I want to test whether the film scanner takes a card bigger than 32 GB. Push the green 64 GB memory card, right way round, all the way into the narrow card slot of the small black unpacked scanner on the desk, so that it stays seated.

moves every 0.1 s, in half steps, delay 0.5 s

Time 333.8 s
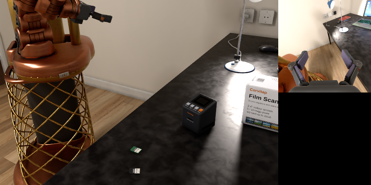C528 R465564533564533570567521429096e380509509

hold
R503500497
R510504492500504502500
R521510480499510504500
R535518467500516508500
R550526455499522512500e541496493
R563534443499528514500e553494494
R574544432498534518500e563498495
R581552419497540520500e571502497
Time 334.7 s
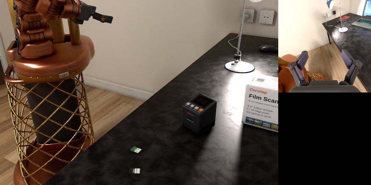C528 R466565532565533568565522427096e380509509

R587558412495544521500e580502501
R591564407494548523500e587506505
R592570403492552523500e597510509
R590572402488554522500e603514517
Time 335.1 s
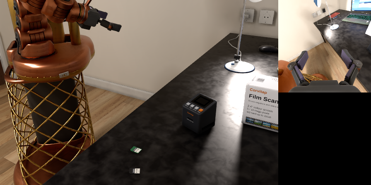C528 R477571521572540557550526418096e388509507

R586574410488554522500e607518526
R581574419487554519500e611526533
R579570431485554519500e611530543
R571566443484554517500e609534549
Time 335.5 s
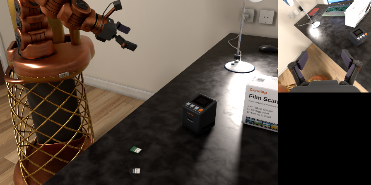C528 R496583502578553533519530407096e406510506

R568562459485550513500e606538557
R558558475485546511500e600542561
R552556490487544509500e594546564
R545550503488540507500e584544568
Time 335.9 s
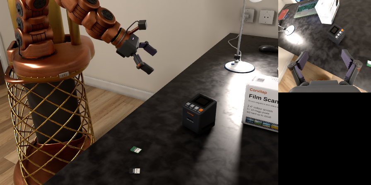C528 R513598484575566501481523405096e429514509

R540542514488536505500
R534540523488532505500
R524540527491528504500
R516534529493522504500
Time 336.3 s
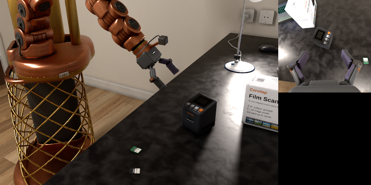C528 R527612476564572472449512415096e451522520

R510528525493518502500
R505522522496514501500
R504516515498508501500
R501506506
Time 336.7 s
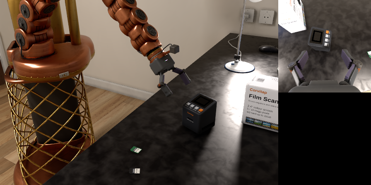C528 R534621479552572453430504429096e466531532

hold
hold
R500500500
hold
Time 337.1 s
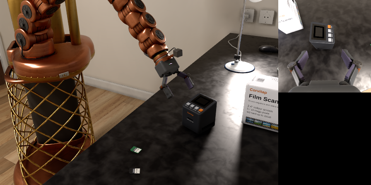C528 R537626484545570445422501437096e474537541

R502504499
R516518483
R533534467
R539540460
R534536463
R530528468499500498500
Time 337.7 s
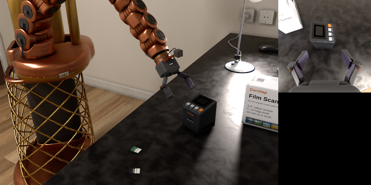C528 R537627485544571444422500438096e475538542

R526522471
R514514483
R506502491
hold
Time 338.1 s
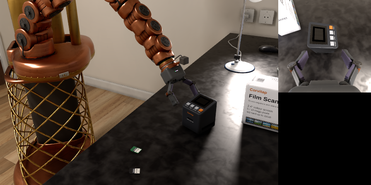C528 R542633479543571445421500438096e478545535

hold
hold
hold
R500498500
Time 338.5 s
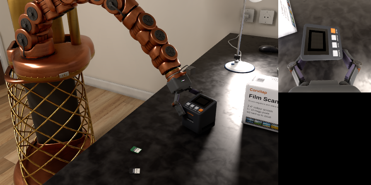C528 R546639473543571444421500439096e481552530

hold
R500498500
hold
hold
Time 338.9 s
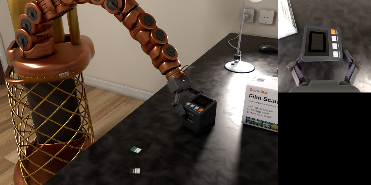C528 R547638473544570444421500438096e481552530

R500500500500500500482
hold
hold
hold
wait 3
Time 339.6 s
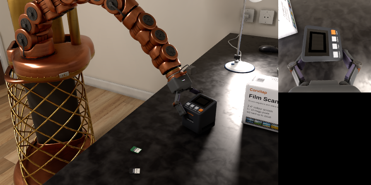C528 R547638473544570444421500438094e481552531

hold
R494492499501496502500
R486480497505490505500
R478474497507486506500
